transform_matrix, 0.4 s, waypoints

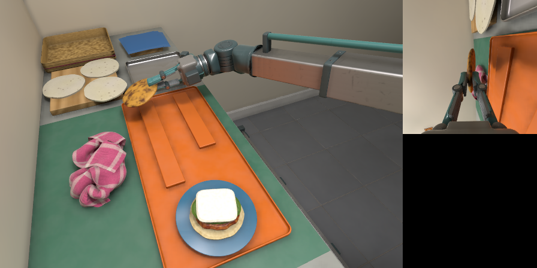R 775 545 104, 8 97 -21, -2 -21 -98, 11. Camera 169 643 498, 66 -26 -71, -38 -92 -2
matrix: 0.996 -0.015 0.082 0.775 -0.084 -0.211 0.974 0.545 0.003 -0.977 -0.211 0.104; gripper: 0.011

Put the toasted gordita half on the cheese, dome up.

matrix: 0.999 0.008 -0.050 0.636 0.050 -0.209 0.977 0.527 -0.002 -0.978 -0.209 0.109; gripper: 0.010
